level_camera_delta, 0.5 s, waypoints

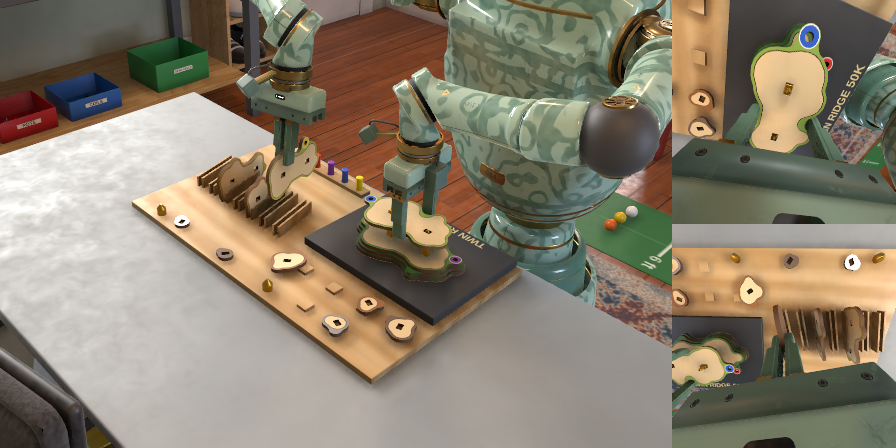R -66 599 1078, -6 99 -11, -85 0 53, 5. L 143 660 992, 3 100 3, 67 -5 74, 65. Base. Camera 755, 2 56 83, 100 -3 0

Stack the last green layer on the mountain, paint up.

R500492500500500500495 L501503500500500499490 B500500500
